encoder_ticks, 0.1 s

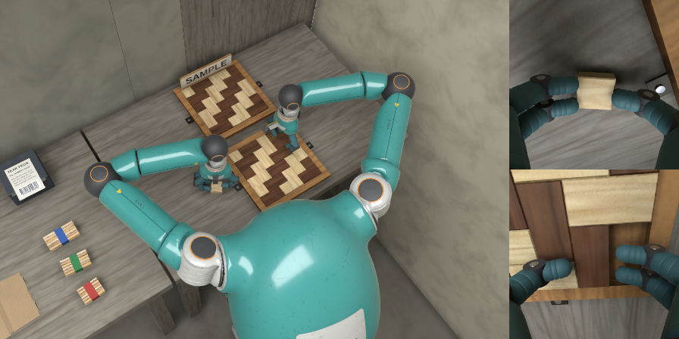R joints 120 72 -81 122 100 -83 65, 437 -154 22, -1 0 -100, 98 20 -1, 39, tips 0 -29 130, 12 27 131, -12 27 131. L joints 111 61 -68 134 -85 91 -13, 362 99 11, 0 0 -100, -37 -93 0, 29, tips 0 24 129, 12 -21 130, -12 -22 130. Torso joints 342. Base. Camera -292 314 1423, 42 -22 -88, -37 -93 5
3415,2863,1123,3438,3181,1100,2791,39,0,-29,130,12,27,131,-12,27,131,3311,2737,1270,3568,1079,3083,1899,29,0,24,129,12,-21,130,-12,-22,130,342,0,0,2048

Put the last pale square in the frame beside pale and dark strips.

3420,2879,1131,3426,3194,1089,2760,44,0,-32,130,12,29,131,-12,29,131,3334,2734,1289,3556,1112,3099,1878,14,0,22,128,12,-18,129,-12,-20,130,342,0,0,2048
